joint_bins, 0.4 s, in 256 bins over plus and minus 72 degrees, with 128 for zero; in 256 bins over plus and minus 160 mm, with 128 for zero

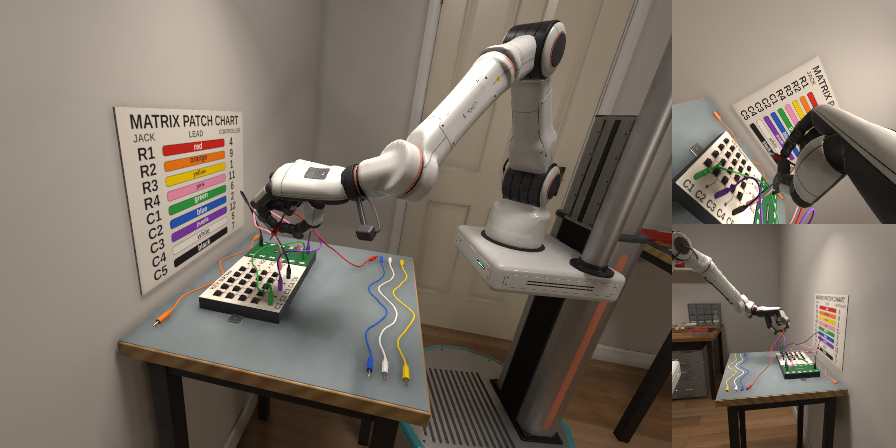R joints -41 31 98 110 -66 -64, 709 268 177, 39 -45 -80, 90 0 44, 0, tips 24 54 154, 26 77 156, 9 64 89, -14 60 80, -31 59 73. Torso joints 516. Base. Camera 587 861 413, 0 -94 -34, -100 -3 9

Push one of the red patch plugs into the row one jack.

134 150 89 155 100 85 0 128 128 128 128 128 128 128 128 128 128 128 128 128 128 128 128 128 128 128
